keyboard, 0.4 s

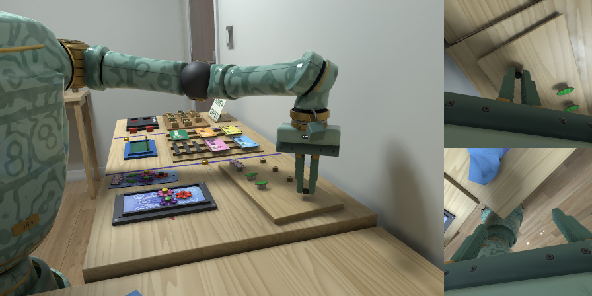R -258 78 232, 0 100 0, -30 0 -95, 110. L 155 266 566, 0 100 -1, -93 0 36, 12. Base. Camera 1103, -1 31 95, 100 3 0

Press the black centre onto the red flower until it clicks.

L> a78 r24 w9 x5
